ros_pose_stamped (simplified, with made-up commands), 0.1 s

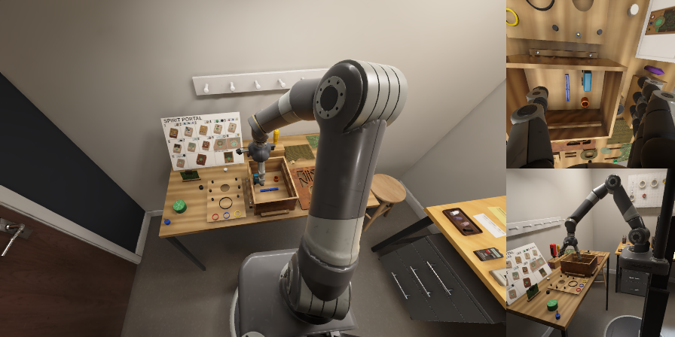R 581 70 151, 12 0 -99, 99 6 12, 152, tips 0 -90 177, 30 91 178, 0 90 178, -30 91 178. Base. Head -5 50. Camera 16 150 822, 63 -6 -77, -9 -100 0
pose: {position: {x: 0.5814, y: 0.0700, z: 0.1510}, orientation: {x: 0.683, y: 0.728, z: 0.039, w: 0.043}}
gripper: {position: 0.1523}
thumb: {thumb_x: 0.0000, thumb_y: -0.0903, thumb_z: 0.1770}
index: {index_x: 0.0303, index_y: 0.0910, index_z: 0.1778}
middle: {middle_x: 0.0000, middle_y: 0.0900, middle_z: 0.1781}
ring: {ring_x: -0.0303, ring_y: 0.0910, ring_z: 0.1778}
base: {forward: 0.0000, left: 0.0000, turn_left: 0.000}
head: {pan: -0.093, tilt: 0.881}

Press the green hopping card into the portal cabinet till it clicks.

pose: {position: {x: 0.5820, y: 0.0750, z: 0.1519}, orientation: {x: 0.683, y: 0.728, z: 0.039, w: 0.043}}
gripper: {position: 0.1501}
thumb: {thumb_x: 0.0000, thumb_y: -0.0843, thumb_z: 0.1760}
index: {index_x: 0.0303, index_y: 0.0820, index_z: 0.1778}
middle: {middle_x: 0.0000, middle_y: 0.0809, middle_z: 0.1781}
ring: {ring_x: -0.0303, ring_y: 0.0820, ring_z: 0.1778}
head: {pan: -0.094, tilt: 0.881}
